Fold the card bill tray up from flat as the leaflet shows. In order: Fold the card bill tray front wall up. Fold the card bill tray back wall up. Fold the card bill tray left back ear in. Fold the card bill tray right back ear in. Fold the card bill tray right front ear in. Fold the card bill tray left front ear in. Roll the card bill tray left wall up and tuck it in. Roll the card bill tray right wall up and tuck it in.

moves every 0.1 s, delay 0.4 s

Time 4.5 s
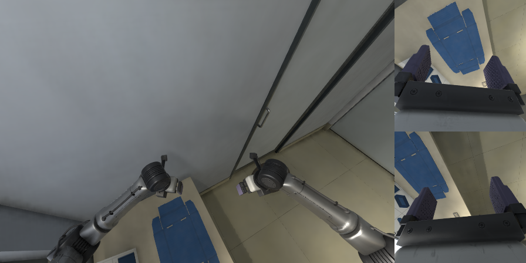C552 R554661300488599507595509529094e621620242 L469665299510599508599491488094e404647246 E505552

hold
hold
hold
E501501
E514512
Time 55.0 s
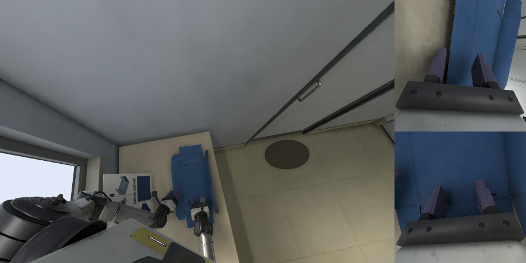C568 R500742236483573566598508516051e517649151 L467741246539560570577437512046e398652233 E523569

hold
R499499501
R500492501
R501484501500499499500
R501479502499493498500
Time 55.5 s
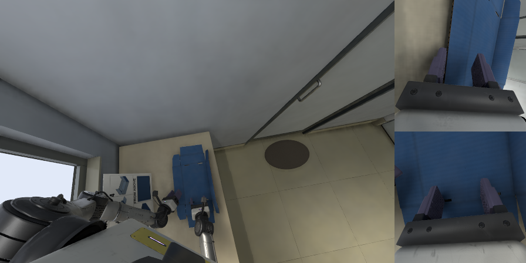C568 R500743236482573566598509516065e520650151 L468741246539560570577437512046e399653233 E523569

R500476506498486497500
R500480508498483496500
R499486509498482495500
R499491509499482495500
R499493508499482496500
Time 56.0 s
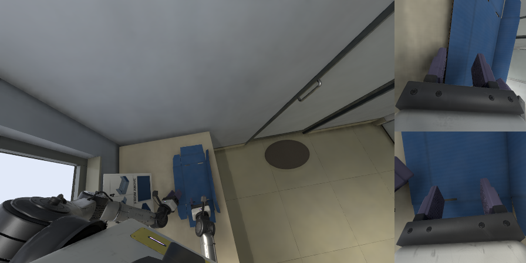C568 R500736237479574564597508523064e519648148 L468741246539560570577437512046e399653233 E523569

R500495508498482496500
R499496508498482496500e528510515
R499497508498483496500e528509517
R500497508498483496500
R500497508498482496500
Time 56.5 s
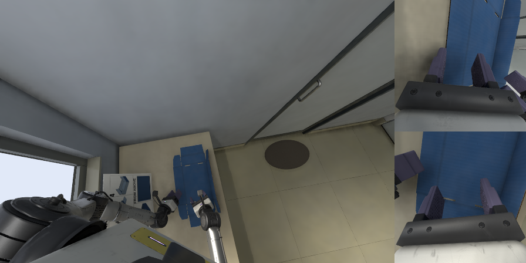C568 R499730241467578554586501551064e529650149 L468741246539560570577437512046e399653233 E523569

R500497508498482496500
R501498507498482496500
R500498507498482496500
R500500507498482495500
R500501507498483495500
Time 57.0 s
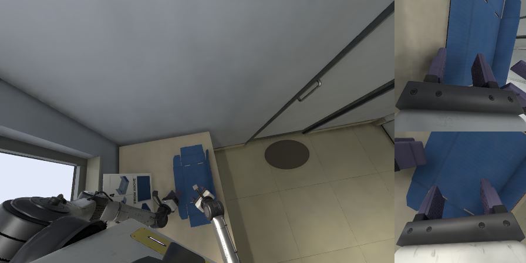C568 R499728246458582538564497576064e543655158 L468741246539560570577437512046e399653233 E523569

R501502507498483496500e515503527
R501503506498482496500
R502505506498482496500
R500509506497483496500
R500516505497483496500
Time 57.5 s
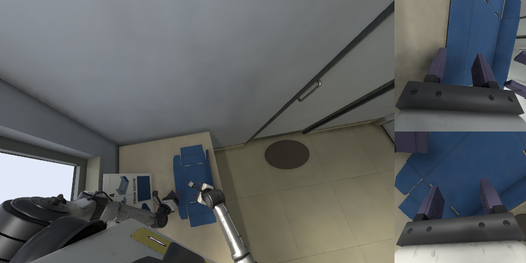C568 R499727250456588519532496595064e551657171 L468741246539560570577437512046e399653233 E523569

R500522503498484496500
R501525501499487497500
R500524499499491498500
R500514499
R500504500500499499500
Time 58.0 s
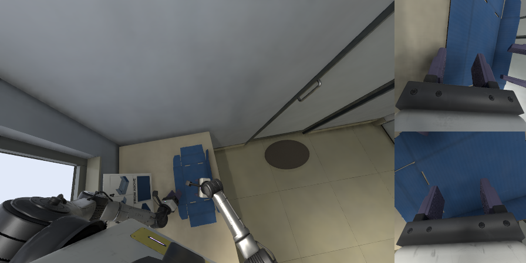C568 R500733253460592501499499600064e555658186 L468741246539560570577437512046e399653233 E523569

hold
hold
R500484501501505501500 L495496494500500501500
R500469501502510503500e512500479 L491493486500500503500
R500471497502514503500e509499475 L491494480499500504500
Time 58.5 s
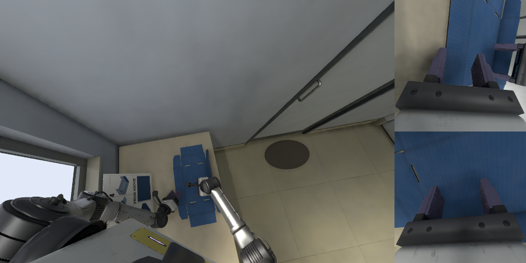C568 R500741253463593495488500599064e553658193 L468741246539560570577437512046e399653233 E523569

R500480495502517503500e503499473 L494496481499500503500
R500487496503518504500 L496498489500500502500
R500492495503517504500
R501495494503517504500
R501497494503517504500
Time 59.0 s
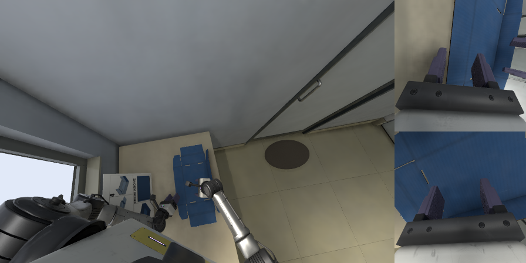C568 R500731252460592504504498600064e556658186 L465738240536562569579440513046e396652231 E523569

R500499493503517504500
R500499493503517503500
R501500493503517503500
R501501493503517504500
R500503493503517504500
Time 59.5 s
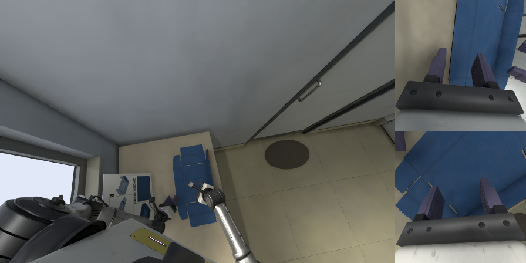C568 R500727250457588520533494594064e553657171 L465738238535563569580441513046e396651229 E523569

R500503493503517503500e480494480
R501503493503517503500e479493481
R502503493503517504500e477492482
R502504492503517504500e474492483
R501504493503518503500e473492485
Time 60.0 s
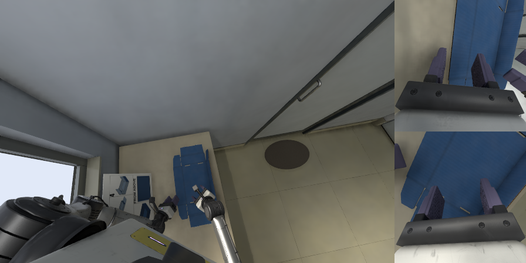C568 R500728246461583540564493576064e544655158 L465738238535563569580441513046e396651229 E523569

R501505493503518503500e472491488
R502507492503517503500
R502511492503517503500
R502515493502517503500
R502519494502515504500
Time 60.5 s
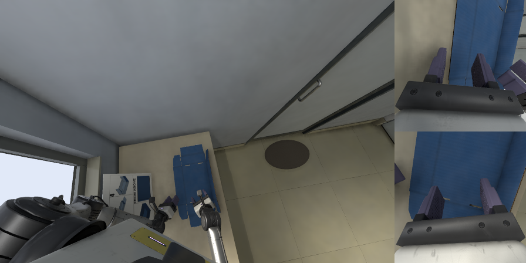C568 R501729242472578556586495551064e531651149 L465738238535563569580441513046e396651229 E523569

R502520495502512503500
R502513497501508501500
hold
R499500500500500500500
hold
